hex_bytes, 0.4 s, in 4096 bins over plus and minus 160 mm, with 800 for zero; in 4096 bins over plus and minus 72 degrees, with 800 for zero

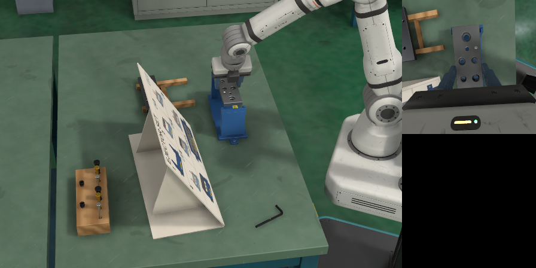R 94 1223 1633, -6 93 37, 99 0 15, 56. Base. Camera 2195, 1 66 75, 100 -1 0

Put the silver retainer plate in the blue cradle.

7B281888B800800800951800800800
